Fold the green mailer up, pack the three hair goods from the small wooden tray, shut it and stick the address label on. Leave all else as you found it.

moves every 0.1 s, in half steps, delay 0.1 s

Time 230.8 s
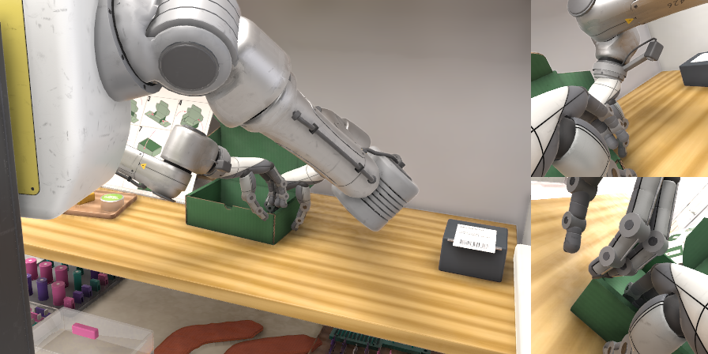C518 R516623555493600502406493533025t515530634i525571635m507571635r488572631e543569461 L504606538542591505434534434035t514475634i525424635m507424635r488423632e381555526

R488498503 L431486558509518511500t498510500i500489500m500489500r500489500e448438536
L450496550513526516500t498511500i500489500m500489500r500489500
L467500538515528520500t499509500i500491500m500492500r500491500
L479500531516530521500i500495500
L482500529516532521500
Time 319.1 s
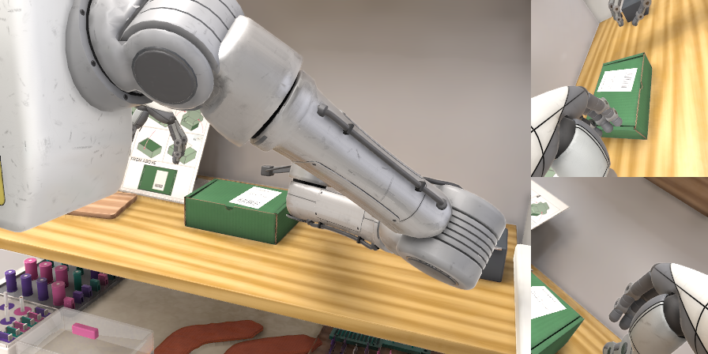C518 R526594540508582557511443581024t515530634i525571635m507570636r488571631e557567411 L440588562486599497403486478091t510503633i525396635m506395635r488395632e365470544

hold
hold
hold
hold
hold
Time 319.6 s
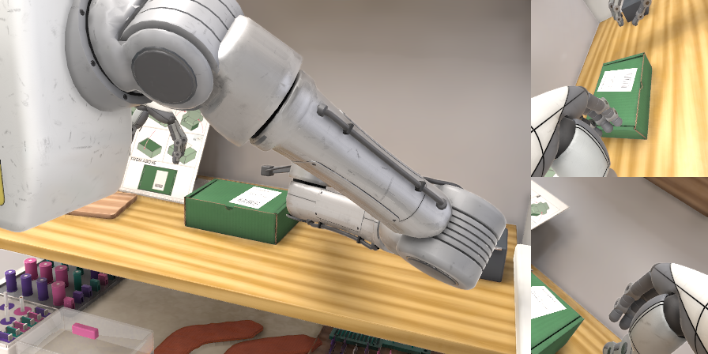C518 R526594540508582557511443581024t515530634i525571635m507570636r488571631e557566411 L440588562486599497403486478091t510503633i525396635m506395635r488395632e365470544

hold
hold
hold
hold
hold
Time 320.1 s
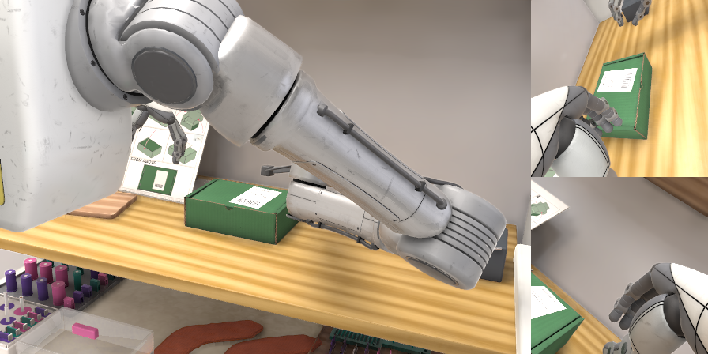C518 R526594540508582557511443581024t515530634i525571635m507570636r488571631e557566411 L440588562486599497403486478091t510503633i525396635m506395635r488395632e365470544

done
